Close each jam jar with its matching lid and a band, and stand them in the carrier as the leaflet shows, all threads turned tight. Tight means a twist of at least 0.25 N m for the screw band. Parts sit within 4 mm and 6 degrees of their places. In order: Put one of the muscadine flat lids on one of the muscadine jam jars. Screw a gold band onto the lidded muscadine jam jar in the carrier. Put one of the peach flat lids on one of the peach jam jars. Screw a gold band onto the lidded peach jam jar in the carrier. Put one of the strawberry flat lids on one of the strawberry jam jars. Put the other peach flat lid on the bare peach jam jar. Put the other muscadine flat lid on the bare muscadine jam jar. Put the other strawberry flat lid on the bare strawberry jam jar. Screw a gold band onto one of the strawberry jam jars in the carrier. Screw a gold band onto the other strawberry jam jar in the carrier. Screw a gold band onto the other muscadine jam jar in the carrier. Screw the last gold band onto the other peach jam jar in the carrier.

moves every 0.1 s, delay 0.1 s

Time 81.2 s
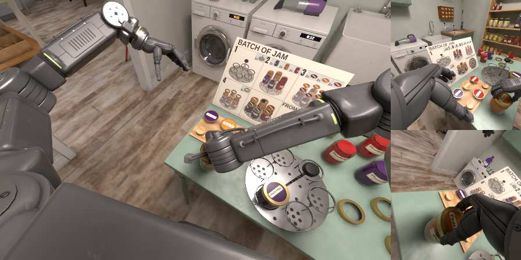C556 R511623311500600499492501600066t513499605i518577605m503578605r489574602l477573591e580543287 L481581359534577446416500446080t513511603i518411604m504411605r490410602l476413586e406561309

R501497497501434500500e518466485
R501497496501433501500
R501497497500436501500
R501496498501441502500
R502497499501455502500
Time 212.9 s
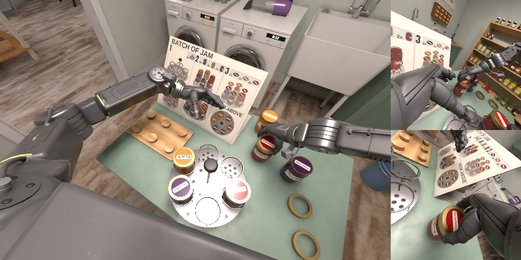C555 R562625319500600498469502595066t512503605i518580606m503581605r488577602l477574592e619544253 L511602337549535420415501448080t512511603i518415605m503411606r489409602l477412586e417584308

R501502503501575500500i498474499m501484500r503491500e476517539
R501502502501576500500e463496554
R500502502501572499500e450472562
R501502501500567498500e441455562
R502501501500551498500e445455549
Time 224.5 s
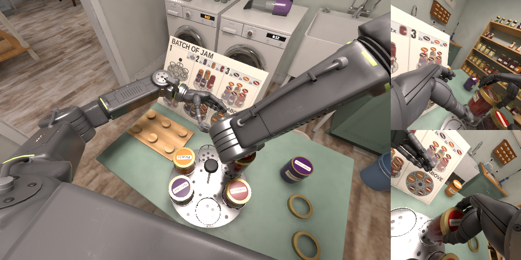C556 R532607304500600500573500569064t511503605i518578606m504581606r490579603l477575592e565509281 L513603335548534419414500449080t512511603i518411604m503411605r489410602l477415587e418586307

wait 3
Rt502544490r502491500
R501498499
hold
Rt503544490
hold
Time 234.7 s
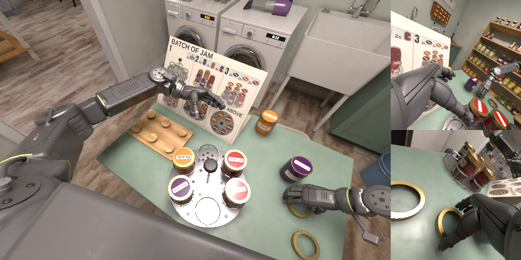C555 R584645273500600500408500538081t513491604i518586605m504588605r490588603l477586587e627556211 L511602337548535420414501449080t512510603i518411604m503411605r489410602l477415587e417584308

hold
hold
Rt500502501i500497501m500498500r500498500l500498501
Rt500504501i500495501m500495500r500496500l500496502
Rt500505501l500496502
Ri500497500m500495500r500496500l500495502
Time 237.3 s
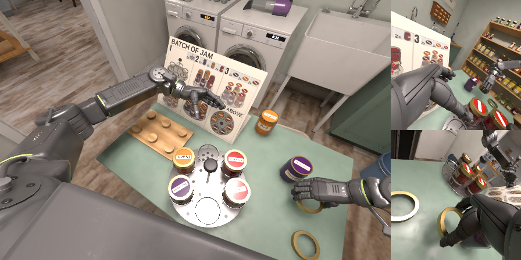C555 R585627276500600500403500525068t513497605i517576605m503578605r489573602l477574592e627553208 L511602337548535420414501449080t512510603i518411604m503411605r489410602l477415587e417584309

R499446545500459500500e502486568
R499462552500456500500e495485584
R498475553500457500500e489487587
R497486549500461500500e483487582
R497494542500466500500e479486573
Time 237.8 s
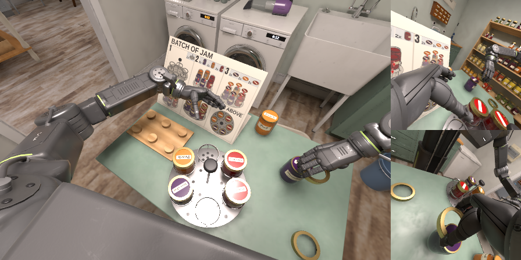C555 R585612293500600500404500472068t513497605i517576605m503578605r489573602l477574592e626548235 L511602337548535420414501449080t512510603i518411604m503411605r489410602l477415587e417584308

R498502533500473500500e479488559
R499507524501480499500e481490546
R500508514501487499500e487494528
Re492495516
hold
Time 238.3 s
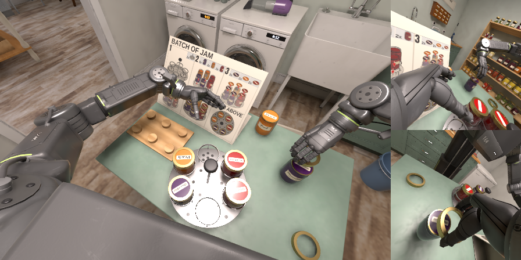C556 R584614303500600500415500448068t513497605i517576605m503578605r489573602l477574592e620545250 L511602337548535420414501449080t512510603i518411604m503411605r489410602l477415587e417584308

hold
R499500499
hold
Rt500516501r501496500
hold
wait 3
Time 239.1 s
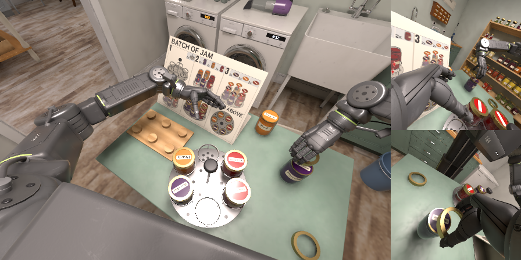C555 R584614303500600500416500446068t513496605i517575605m503577605r490573603l477574592e619544252 L511602337548535420414501449080t512510603i518411604m503411605r489410602l477415587e417584308

R500499498
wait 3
R500502494502500498500
R500505489505500496500
R500508484507500495500
R499510481508500494500
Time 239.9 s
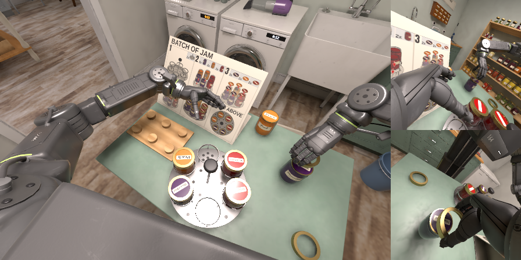C556 R585615301502600503416504447068t513496605i517575605m503577605r490573603l477574592e620544250 L511602337548535420414501449080t512510603i518411604m503411605r489410602l477415587e417584308

R499512483
R500513488504500497500
R500512493
R500510497
R500506500
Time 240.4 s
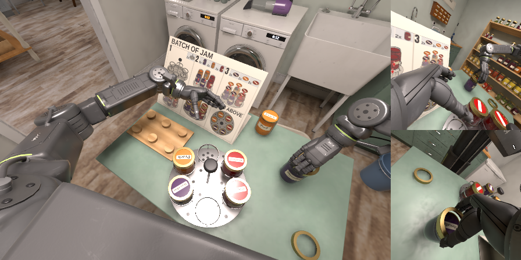C555 R585620297507599509416511447068t513496605i517575605m503577605r490573603l477574592e623545244 L511602337548535420414501449080t512510603i518411604m503411605r489410602l477415587e417584308

R501503502
R502501503
R503500503
hold
hold
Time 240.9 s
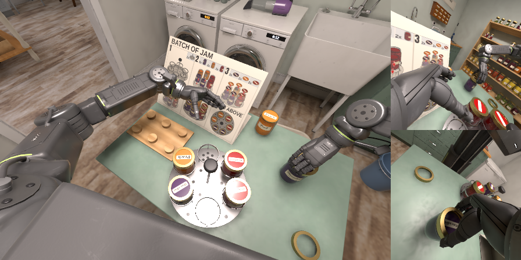C555 R586621298507599509416511447068t513496605i517575605m503577605r490573603l477574592e622545245 L511602337548535420414501449080t512510603i518411604m503411605r489410602l477415587e417584308

R501501501497500503500
R501503501494500505500
R501505501492500506500
R501506500492500506500
R500505500
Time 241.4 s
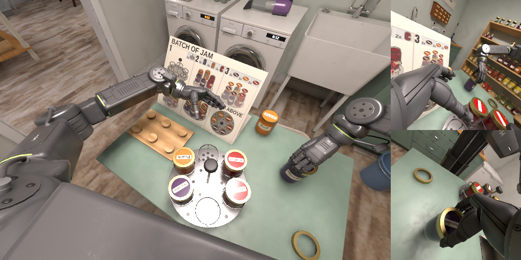C555 R586622299502600504416504446068t513496605i517575605m503577605r490573603l477574592e622547247 L511602337548535420414501449080t512510603i518411604m503411605r489410602l477415587e417584308

hold
hold
hold
hold
R500503499t501529501i500480499m500494500r500496500
R500505499500503500500t502544496i500473496m500490499r500494499
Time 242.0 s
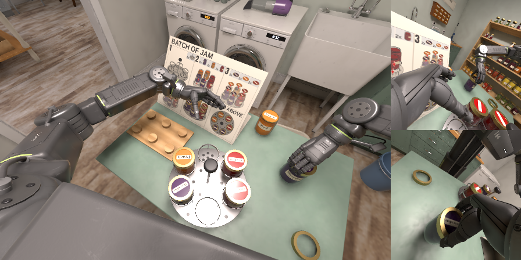C555 R586623299500600500416500446068t513496605i517575605m503577605r490573603l477574592e621548249 L511602337548535420414501449080t512510603i518411604m503411605r489410602l477415587e417584308

R500505499500515500500t502545495i499472496e503500494 Le502501501
R499504499500531500500t502545494i499470495m500489499r500493499l500499500e508500481
R499503499500548499500i499471495r501493500e512498468
R498503500500561499500r501492500
R498503501500569499500
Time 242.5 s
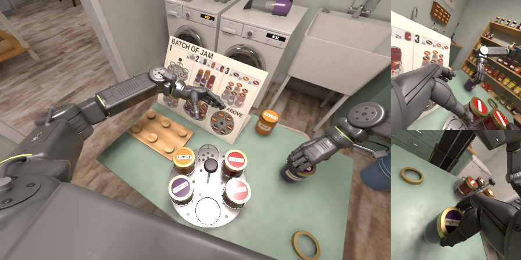C555 R586624299500600500405500468066t513498605i518575605m503577605r489572602l477573592e623548245 L511602337548535420414501449080t512510603i518411604m503411605r489410602l477415587e417584308

R499503501500572500500e513504448
R500503502500572500500e511505450
R500503501500570500500e507508456
R500503502501567500500e504511463 Le500502500
R499503501501564500500e502516471 Le500502499
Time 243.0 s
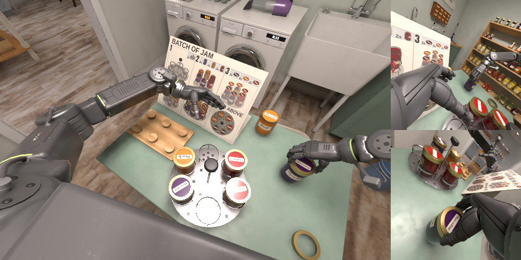C555 R585624300501600498416502554066t514499605i519576605m503577605r489573602l477573592e628549227 L511602337548535420414501449080t512510603i518411604m503411605r489410602l477415587e417584309

R500502502501562501500
R501502502502559500500
R501499502502551500500
R501493502502535500500
R500491501501513500500t501543494i498469495m501488499
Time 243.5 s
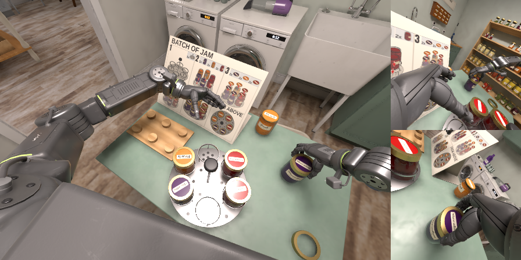C555 R585624301500600499479501598066t514498605i519576605m503577605r489572602l477573592e628553219 L511601337548535420414501449080t512510603i518411604m503411605r489410602l477415587e417585309

R500491500500489500500
R498493497500469500500
R498495496500453500500
R499496497501444500500
R500496499501439501500
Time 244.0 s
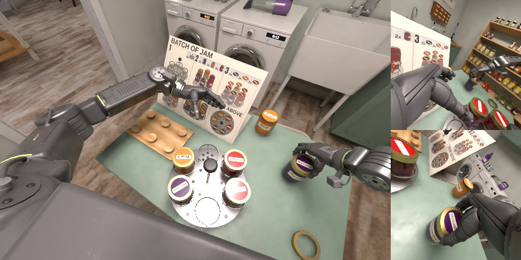C555 R585623300500600498462502593066t514498605i518575605m504577605r489572603l477573592e628552218 L511601337548535420414501449080t512510603i518411604m503411605r489410602l477415587e417584308

R500496500502436501500
R499495499502434502500
R498495498502435503500t500543494r502493499
R497495498501439503500
R497498498501449502500
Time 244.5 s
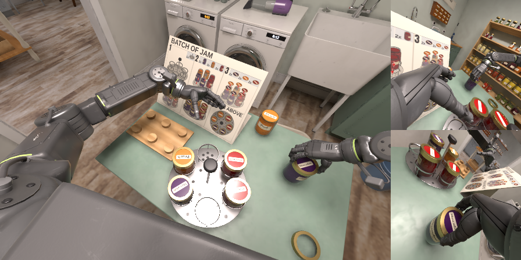C555 R586623299502600499410502543066t514498605i518575605m504577605r489572602l477573592e627553225 L511601337548535420414501449080t512510603i518411604m503411605r489410602l477415587e417584308

R498504499500466501500
R498508499500487501500
R498507499500510500500
R498504500500530500500e504496481
R498503499500547499500
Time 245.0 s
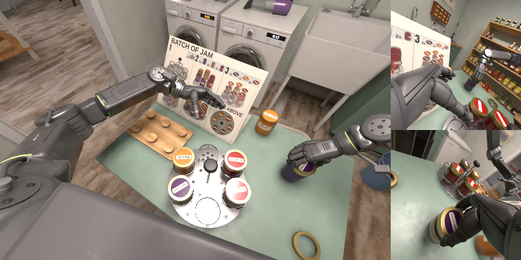C556 R585624299500600500400500503066t512497605i518575605m504577605r489572602l477573592e626556233 L511601337548535420414501449080t512510603i518411604m503411605r489410602l477415587e417584308

R499503500500558499500
R500502501500564500500
R500502501500565500500
R500502501500564501500
R500502501501561501500
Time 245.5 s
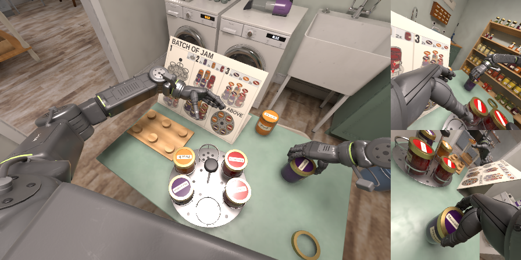C555 R586625300501600499426502567066t512498605i519575605m504577605r490573602l477573592e628554222 L511602337548535420414501449080t512510603i518411604m503411605r489410602l477415587e418585308

R500502501501558501500
R501501501501552500500t503543495i498470495
R501501501501537500500
R501501501501522500500
R500501500
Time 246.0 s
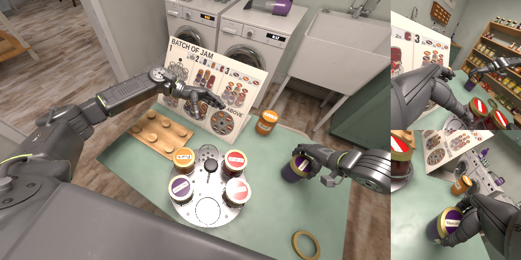C555 R585625301500600499488501599066t512498605i518575605m504577605r490573602l477573592e628555219 L511602337548535420414501449080t512510603i518411604m503411605r489410602l477415587e417585308

hold
hold
hold
hold
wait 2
R500500499
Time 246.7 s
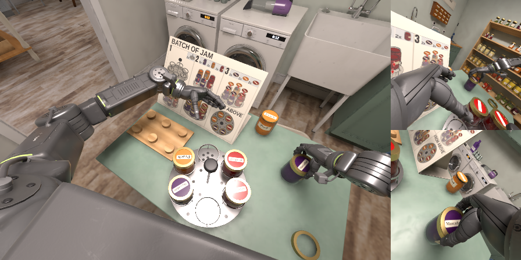C555 R585625301500600500496500600066t513497605i518575605m504577605r490572602l477573592e628556219 L511602337548535420414501449080t512510603i518411604m503411605r489410602l477415587e417585308

R500499499
R500493499
R499485499500499500500
R498474499500495499500
R495462499500490499500
R488451500500480499500e501483495 Le501499501
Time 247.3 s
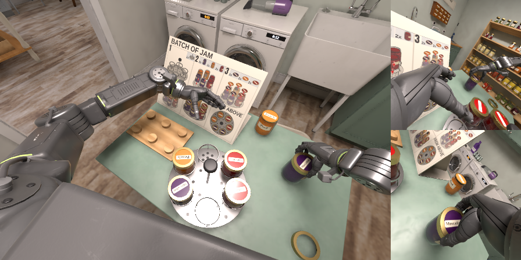C555 R585621301500600500494500600066t513498605i518575605m504577605r490572602l477573592e627555218 L511602337548535420414501449080t512510603i518411604m503411605r489410602l477415587e417585308

R481444502500470500500e502482500
R470443504500460500500e499482511
R462447506500452501500e499483522
R455455507501447501500e497485535
R452463508501445501500e495486545 L500500498
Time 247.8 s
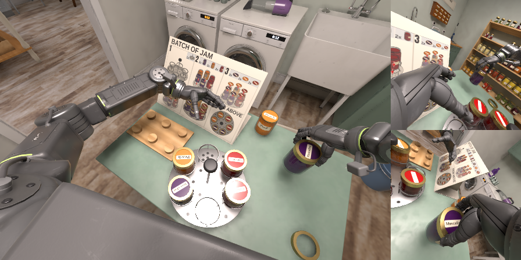C555 R577602302501600499452501588066t513498605i518575605m504577605r489572602l477573592e628549219 L511602337548535420414501449080t512510603i518411604m503411605r489410602l477415587e417585308

R450471508501445501500 L505500494
R448477508500445501500 L513500488500499500500
R448483508500445501500 L522500478
R447486507500444501500 L530501469499498500500
R447488507500445501500e470500571 L533501460499498500500
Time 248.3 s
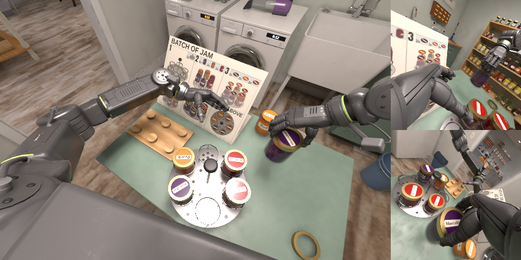C555 R558592305501600499406501534066t513498605i518575605m504577605r489572602l477573592e625545237 L515602333549535420415500448080t512510603i518411604m503411605r489410602l477415587e417585308

R448489507500445501500e464501571 L534500454
R451490506500449501500e461498565 L530499454
R455491506500454501500e459491558 L526498458
R462492504500460501500e460483548 L520499465
R468493504501467500500e462475539 L515499473
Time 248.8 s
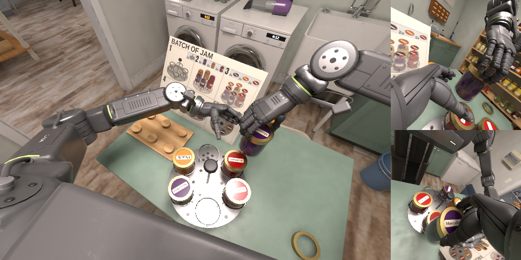C556 R540590308500600499405500467066t513498605i518575605m504577605r489572602l477573592e612545262 L528603318550534420415500447080t512510603i518411604m503411605r489410602l477415587e419587307

R476494502501474500500e468476529 L510499483
R482495502501481500500e473477521 L505499490
R489496500501488500500e482484513
hold
R498498499
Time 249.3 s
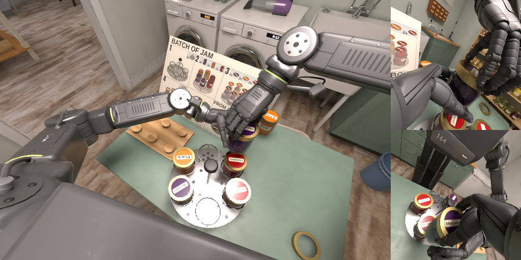C556 R532588309500600500420500440066t513498605i518575605m504577605r489572602l477573592e601536274 L531602312550534420415500447080t512510603i518411604m503411605r489410602l477415587e420588307

hold
hold
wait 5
Rr502493500 Lt500496501i500508501m500505500r500505500l500505503
hold
Li500507501m500505500r500505500l500505502
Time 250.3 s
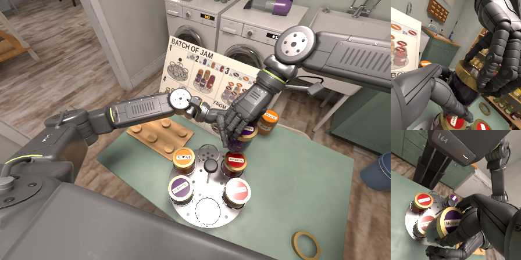C556 R531588310500600500420500440066t513498605i518575605m504577605r489572602l477573592e600536274 L531602312550534420415500447080t512510603i518413605m503411605r489410602l477415588e420588307

L499499499t500494500i500505500m500505500r500505500l500505502
R500499498 Lt500494500i500505500m500505500r500505500l500505502
Lm500505500r500505500l499505501
L500500499t500499500i500499500m500505500r500505500l499505500
R500499499500502500500 Lm500505500r500505500
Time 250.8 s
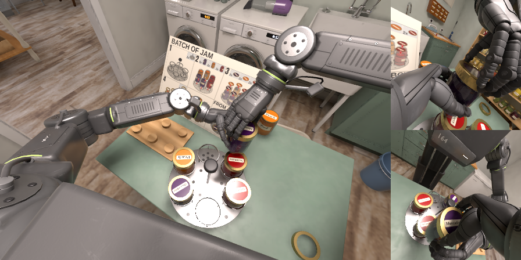C556 R531588309500600500420500440066t513498605i518575605m504577605r490572602l477573592e600536274 L531602312550534420415500447069t512502604i517422605m503420605r489419602l477426592e420588307

R499499499500514500500 Lm500505500r500505500l500504500
R499499499500529500500i498471495m500490500e514495486 Lt500489501i500506500m500502500r500505500l500496500
R499498499500546499500 Lt502470499i500515500m500505500
R499498499500558500500e523478469 Lt503454493i500523499m500510499r501506500
R499498499501565500500 Lt504452490i499524498m500513498r501507500
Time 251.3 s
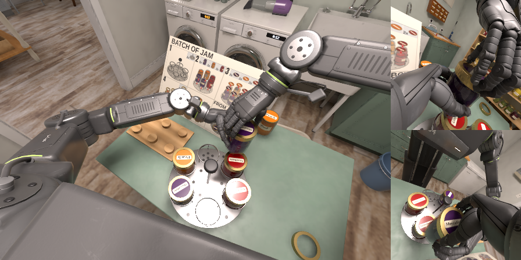C556 R531589310501600500406501466066t513498605i517575605m503577606r490572603l477573592e605533268 L531603312550534420415500447065t512500604i518423605m503422605r489423602l477426592e420588307

R498498500501567501500e510455468 Lt504453489i499526498m500515498l500501500
R498498500501565501500
R497498500501562501500e471422480
R498498500501554501500
R499497499501545501500e432414488
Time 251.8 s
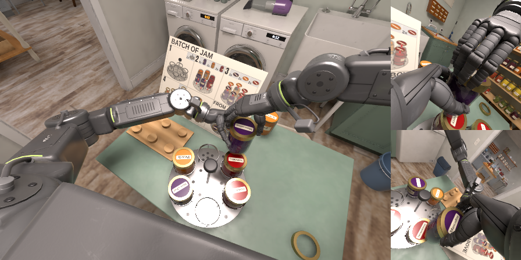C555 R530589311502600500409502541066t513498605i517575605m503577606r490572603l477573592e606518260 L531603312550534420415500447063t512498605i517422605m503422605r489423602l477426592e419588307

R500497498500537501500
R501498497500533500500
R501499498500532500500e509512505
R502499499501541500500
R503499501501553500500
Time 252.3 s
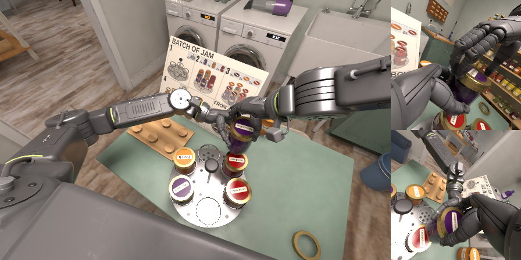C555 R531589311501600499441501581066t513498605i517575605m503577606r490572603l477573592e593499258 L531602312550534420415500447063t513498605i517422605m503422605r489423602l477426592e421588307

R502498501501562500500e479505524
R500498501501568500500 L498498500500499500500
R500498500501569499500e448491528
R501498499501569499500e443491527
R502499498500565498500e441490522
